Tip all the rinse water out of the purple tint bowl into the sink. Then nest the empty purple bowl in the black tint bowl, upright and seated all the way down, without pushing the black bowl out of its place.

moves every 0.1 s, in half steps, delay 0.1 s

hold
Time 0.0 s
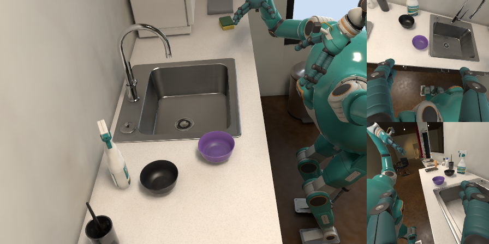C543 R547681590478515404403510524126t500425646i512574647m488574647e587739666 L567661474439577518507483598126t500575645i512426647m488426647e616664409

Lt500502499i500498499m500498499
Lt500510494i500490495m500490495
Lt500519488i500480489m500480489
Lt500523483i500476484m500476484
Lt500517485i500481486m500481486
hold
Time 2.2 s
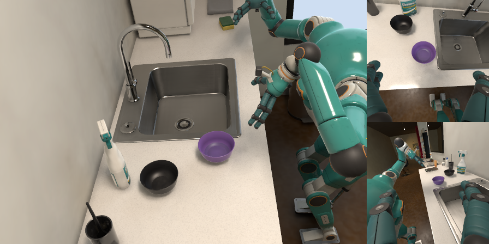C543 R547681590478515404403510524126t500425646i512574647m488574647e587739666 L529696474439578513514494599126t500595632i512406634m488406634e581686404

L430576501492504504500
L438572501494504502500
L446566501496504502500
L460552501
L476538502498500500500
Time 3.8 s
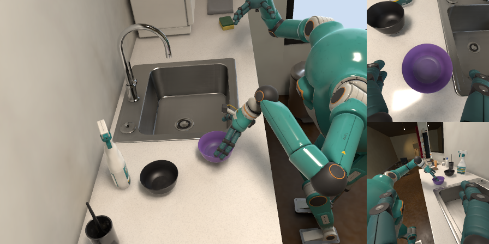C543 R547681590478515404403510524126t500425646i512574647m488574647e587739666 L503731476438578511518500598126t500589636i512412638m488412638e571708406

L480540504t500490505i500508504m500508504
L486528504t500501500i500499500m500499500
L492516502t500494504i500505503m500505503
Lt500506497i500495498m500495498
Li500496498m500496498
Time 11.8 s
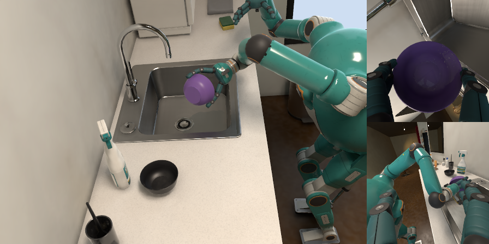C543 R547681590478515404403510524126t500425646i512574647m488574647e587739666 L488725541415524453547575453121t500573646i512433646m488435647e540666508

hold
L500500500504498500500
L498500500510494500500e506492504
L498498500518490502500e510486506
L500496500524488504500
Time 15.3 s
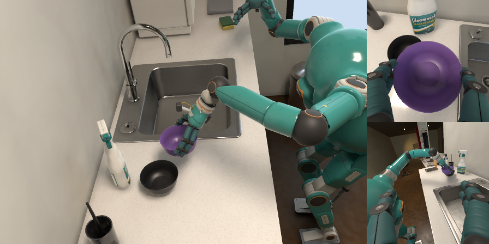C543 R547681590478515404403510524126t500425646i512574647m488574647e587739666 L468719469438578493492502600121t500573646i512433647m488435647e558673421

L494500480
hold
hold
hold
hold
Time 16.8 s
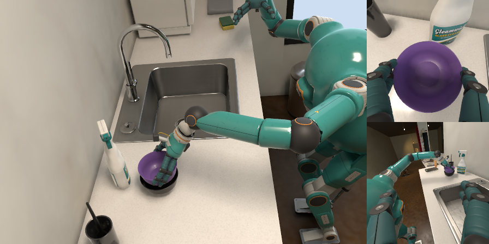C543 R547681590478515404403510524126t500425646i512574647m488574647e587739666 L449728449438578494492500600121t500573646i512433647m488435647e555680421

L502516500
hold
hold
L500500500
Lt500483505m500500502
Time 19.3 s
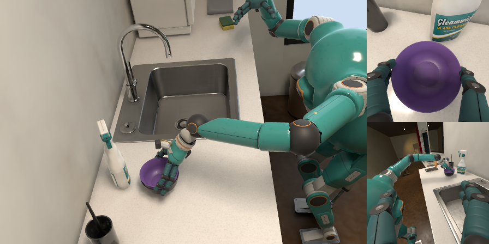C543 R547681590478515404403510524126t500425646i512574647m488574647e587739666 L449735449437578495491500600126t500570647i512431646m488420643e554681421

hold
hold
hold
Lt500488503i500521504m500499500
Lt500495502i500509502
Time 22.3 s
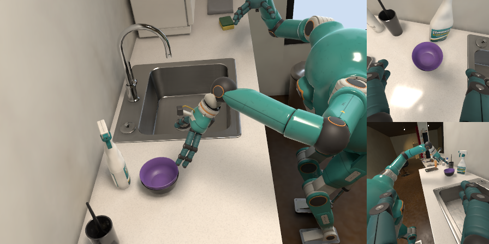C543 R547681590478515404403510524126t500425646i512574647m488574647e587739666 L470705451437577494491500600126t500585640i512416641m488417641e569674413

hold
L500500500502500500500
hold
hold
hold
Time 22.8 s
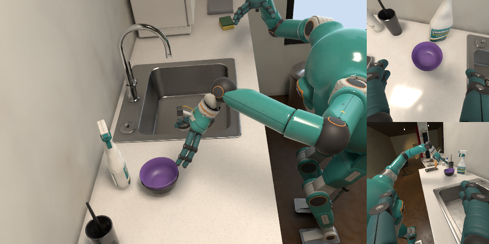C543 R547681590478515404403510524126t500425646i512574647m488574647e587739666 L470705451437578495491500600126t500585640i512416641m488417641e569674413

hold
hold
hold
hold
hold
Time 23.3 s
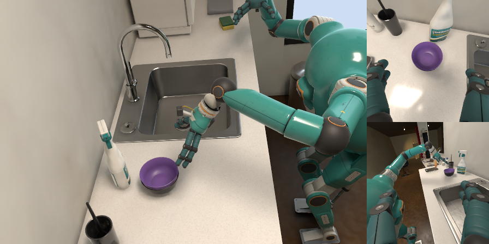C543 R547681590478515404403510524126t500425646i512574647m488574647e587739666 L470705451437578495491500600126t500585640i512416641m488417641e569674413

hold
hold
hold
hold
hold
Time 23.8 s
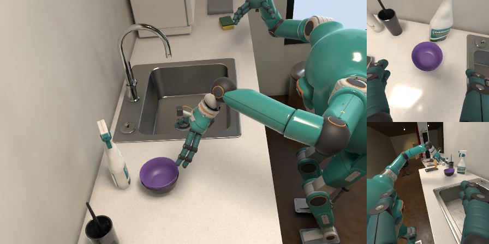C543 R547681590478515404403510524126t500425646i512574647m488574647e587739666 L470705451437578495491500600126t500585640i512416641m488417641e569674413

done
